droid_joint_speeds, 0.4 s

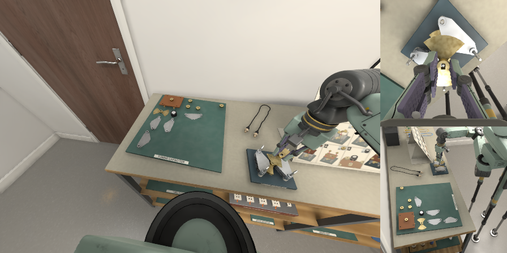R joints 108 105 -69 120 -66 99 -114, 499 -267 118, 0 0 -100, -76 -65 0, 18. Torso joints 586. Base. Camera 234 12 495, 67 10 -74, 15 -99 0

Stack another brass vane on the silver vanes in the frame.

[0.01, -0.05, -0.07, 0.05, -0.07, -0.05, 0.01, 0.92, 0.000, 0.000, 0.000, 0.000]
